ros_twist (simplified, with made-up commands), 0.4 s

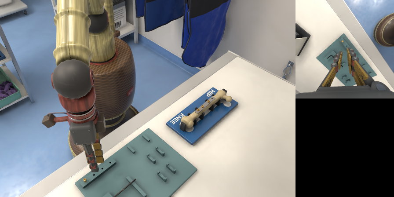R 449 -566 93, 8 -8 -99, -56 82 -12, 17. Base. Camera 757 -825 730, -34 61 -72, 88 48 0

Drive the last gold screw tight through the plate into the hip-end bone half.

twist: {linear: {x: -0.032, y: -0.059, z: -0.044}, angular: {x: 0.16, y: 0.15, z: 0.25}}
gripper: {position: 0.018}
cmd_vel: {linear: {x: 0.000, y: 0.000}, angular: {z: 0.000}}
